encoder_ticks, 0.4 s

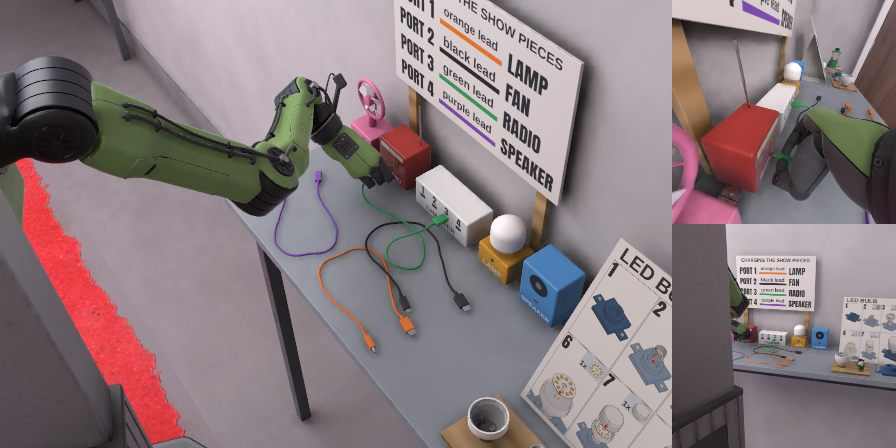R joints 7 42 65 -100 152, 316 -629 26, 10 -44 -89, -94 -34 6, 1, tips 19 33 107, 19 54 109, 7 45 62, -10 43 55. Torso joints 826. Base. Camera -773 -384 1127, 67 -9 -74, -22 -97 -8
2133,2528,2789,914,3778,1,19,33,107,19,54,109,7,45,62,-10,43,55,826,0,0,2048

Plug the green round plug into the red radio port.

2135,2529,2783,919,3778,0,20,41,103,21,44,103,7,45,62,-10,43,56,826,0,0,2048
